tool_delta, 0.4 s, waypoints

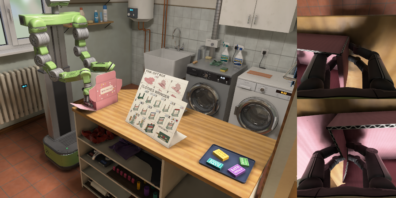R -420 865 1681, 17 98 -14, 65 0 76, 1, tips 19 -11 143, 18 6 142, -18 7 142, -18 -10 142. L -317 867 1872, -5 98 -18, 64 17 75, 4, tips 18 10 143, 18 -10 142, -18 -9 143, -18 10 143. Base. Camera 1739, 2 43 90, 100 -4 0

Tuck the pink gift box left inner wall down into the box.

R493503469500500500506t500497500i500503500m500503500r500498500 L500500504500500500496t500480489i500528483m500533478r500468480 B500500500
